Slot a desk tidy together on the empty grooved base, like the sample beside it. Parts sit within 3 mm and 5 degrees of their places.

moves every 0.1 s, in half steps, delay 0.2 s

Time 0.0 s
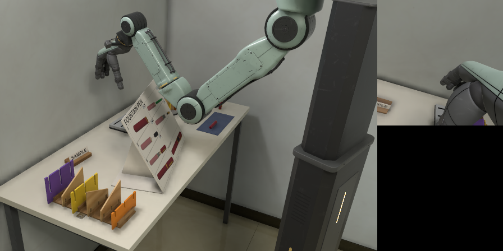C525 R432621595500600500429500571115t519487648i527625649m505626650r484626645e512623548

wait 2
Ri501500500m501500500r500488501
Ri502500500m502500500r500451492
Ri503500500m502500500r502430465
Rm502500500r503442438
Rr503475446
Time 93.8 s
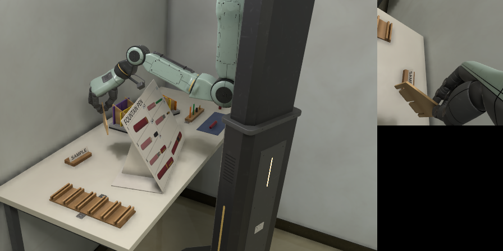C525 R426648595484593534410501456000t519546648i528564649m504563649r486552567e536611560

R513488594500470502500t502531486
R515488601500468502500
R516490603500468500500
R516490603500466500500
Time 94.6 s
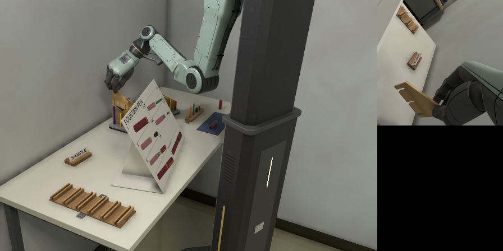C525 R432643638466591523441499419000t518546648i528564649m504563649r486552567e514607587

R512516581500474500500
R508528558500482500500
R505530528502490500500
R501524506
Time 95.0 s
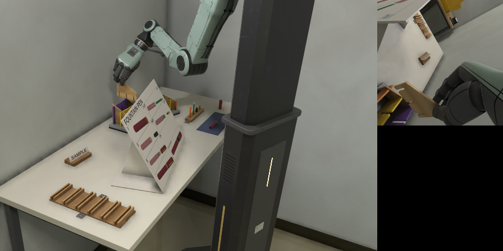C525 R435645657461591514461497408000t518546648i528564649m504563649r486552567e507598606

R501514496
hold
R500500500
Rt500530486i498481492
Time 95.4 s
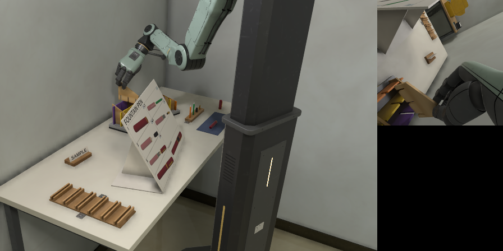C525 R435649659461591513464498407000t518546648i528564649m504563649r486552567e506598607

hold
R498506500498500500500
R498512500498500499500
R500516502
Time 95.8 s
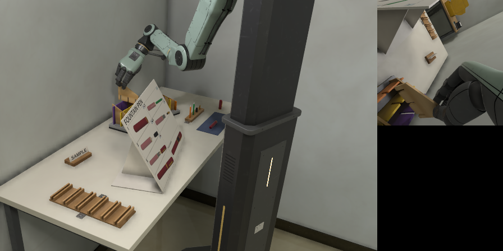C525 R435650659461591513463498407000t517546648i526564650m504563649r486552567e506597607

R500518500
R500522500
R502528500
R502532500500500500500
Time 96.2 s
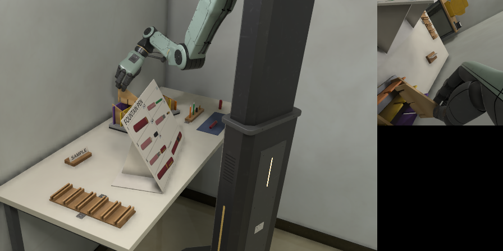C525 R435653659461591512463497407000t516546648i526564650m504563649r486552567e506597608

R500534500
R499534502
R498532500
R500532500
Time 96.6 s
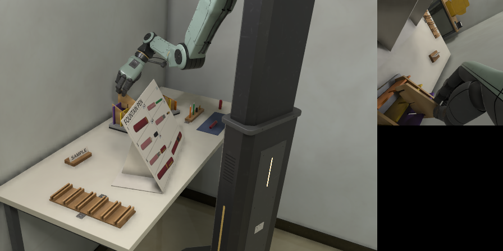C525 R435660659461591512463497407000t516546648i526564650m504563649r486552567e505597608

R500530500
R498526500
R498518500
R500510502
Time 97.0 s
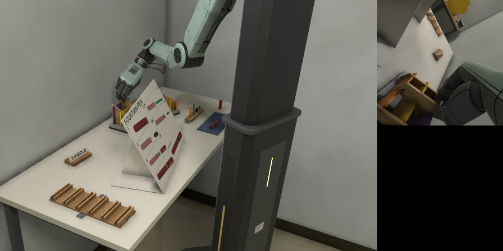C525 R435667659461591512463497407000t516546648i526564650m504563649r486552567e505596610

hold
hold
R498502500t501530487i500481491
R500500500
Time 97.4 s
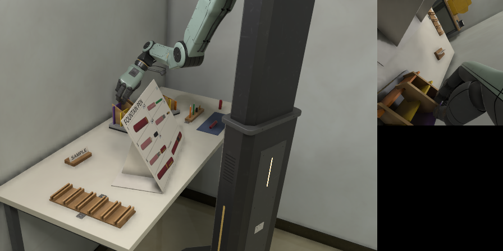C525 R435668659461591512463497407000t516546648i526564650m504563649r486552567e505596610

hold
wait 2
R499500502500500500500t500526489i501482492m502487493
Rt500511496i501493497m501495497
Rt500499500i499500500m499500500
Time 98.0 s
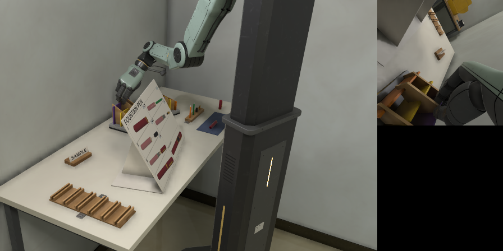C525 R435668659461591512463497407000t516546648i525564649m504563649r486552567e505596610

R498502500i499500500m499500500
Ri499500500m500501500
Rt500499500i499500500
Rt500498500i499502500m500502500
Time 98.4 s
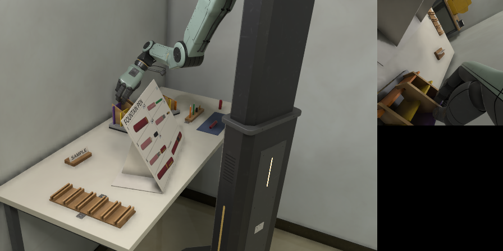C525 R434668659461591512463497407002t516544648i526566650m504565650r486552567e504596610

Rt501493500i500508500m500507500r500499502
Rt502492501i501511500m502508500r500498506
Rt503491501i503506500
Rt503493501i503502500m503503500r500499506
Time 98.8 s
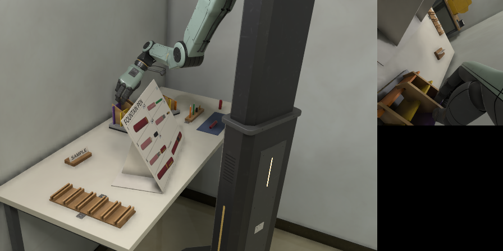C525 R434668659461591512463497407013t517540648i525573650m505572649r487551569e505596610

R500500500t503494501i503499500r500499506
Rt503496501i503499500r500499506
R500496500r500499504
R500492500
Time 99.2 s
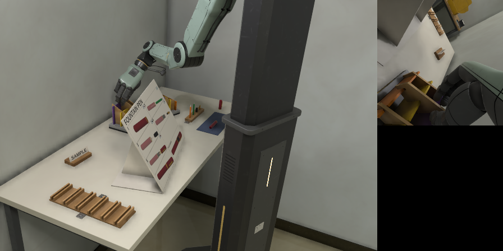C525 R435668659461591512463497407021t520535648i529575650m508574649r487549578e505596610

R504484501502502501500t499502500
R512478499506506500500t498504500
R524484498512510497500
R532496498516512496500
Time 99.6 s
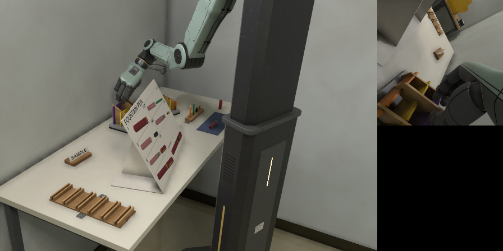C525 R436665660461591515461499408020t520535649i530574650m508574649r487549579e507598607

R530506497516512498500
R522510497512510499500
R514516499
R510520498502502500500
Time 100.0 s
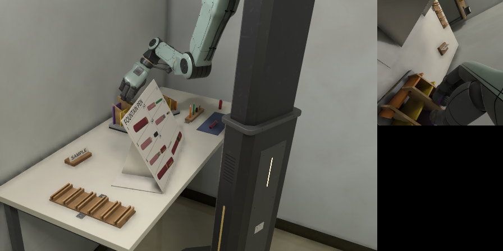C525 R443666659465589529453510412018t519537649i530574650m508574649r487549579e513604597

R506522499
R504524499
R502526500i501501500
R502524500i501502500
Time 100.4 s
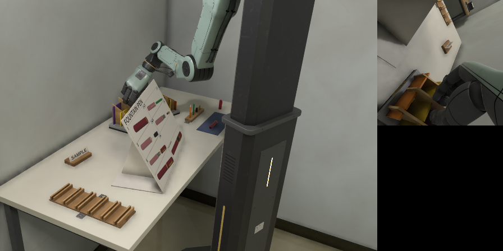C525 R444670659465589529453510412018t519537649i530573650m508574649r487549579e514604596

R502520500
R504516499
R504514499i500503501
R500512500
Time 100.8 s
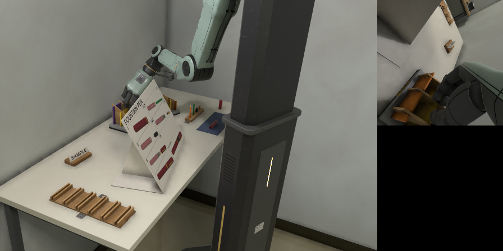C525 R444673659465589529453510412017t519537649i531573649m508574649r487549579e514604596

Rm501501501
Ri501505502
R498510500501500498500t500499499i501507502m501503501
R498496500t500496499i502512502m500508501
R498480500t500492500i502517502m500513501
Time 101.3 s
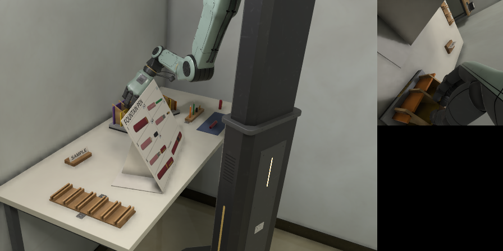C525 R445673659465589529453510412017t519537649i530572649m508574649r487549579e514604596

R497454503t500490500i501516500m500512500
R500434500t500489501i499508500m500509500
R502432500t500490500i499504499m500507499
R500440500t500493500m500504500
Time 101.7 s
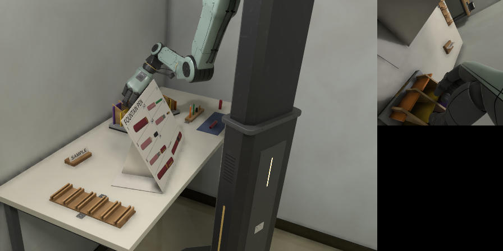C525 R444666659466589530453511412041t519528648i532591650m509587650r487549579e514605595

R498454500
R498472500
R498486500
R500494500
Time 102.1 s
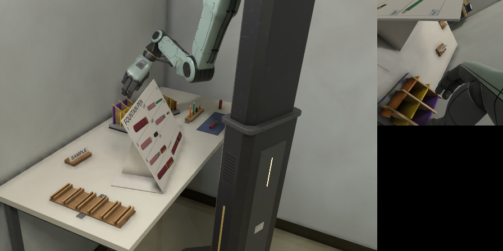C525 R445654659466589530453511413053t519520648i531593650m509592650r487549579e514605595

hold
hold
hold
hold
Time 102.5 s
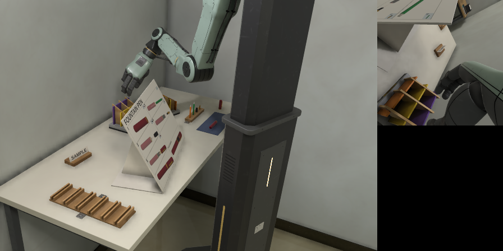C525 R445653659466589530453511412054t519520648i531593650m509593650r487549579e514604595

hold
hold
hold
hold
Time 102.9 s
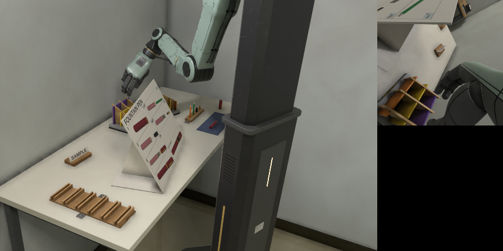C525 R445653659466589530453511412054t519520648i531593650m509593650r487549579e514604595

hold
hold
hold
hold
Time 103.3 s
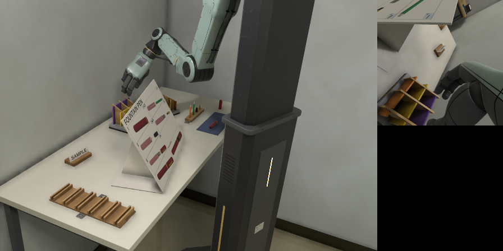C525 R445653659466589530453511412054t519520648i531593650m509593650r487549579e514604595

done
